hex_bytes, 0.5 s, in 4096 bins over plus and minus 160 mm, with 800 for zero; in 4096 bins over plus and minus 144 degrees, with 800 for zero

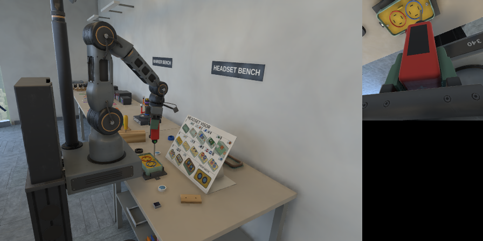R -123 336 1011, -12 99 -2, 28 1 -96, 42. Base. Camera 610, 1 29 96, 100 -5 0

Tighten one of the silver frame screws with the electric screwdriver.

7FD8AB912800800800A91800800800
